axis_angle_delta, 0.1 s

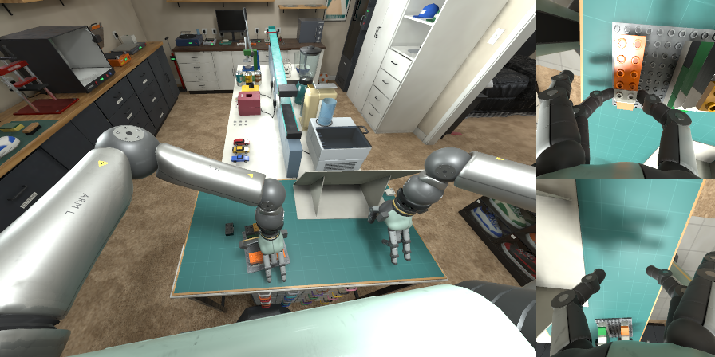R 337 -432 133, 0 0 -100, -100 -8 0, 59, tips 0 -39 145, 23 102 129, 0 38 146, -23 102 129. L 337 -54 74, -9 0 -100, 99 7 -9, 29, tips 0 24 144, 23 -79 145, 0 -23 146, -23 -88 141. Base. Camera 131 -15 719, 64 -10 -76, -15 -99 0

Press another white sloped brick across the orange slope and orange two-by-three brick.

right position: 0.0 0.0 0.0; gripper: 6.0; thumb: 0.0 -0.1 0.0; index: 0.0 -0.1 0.1; middle: 0.0 0.0 0.0; ring: 0.0 0.0 0.0
left position: 0.1 0.1 0.6; rotation: 0.08 0.07 -0.99 0.5; gripper: 4.5; thumb: 0.0 1.1 0.1; index: 0.0 -1.1 -0.6; middle: 0.0 -1.0 0.0; ring: 0.0 -0.7 -0.4
base: 0.0 0.0 0.0
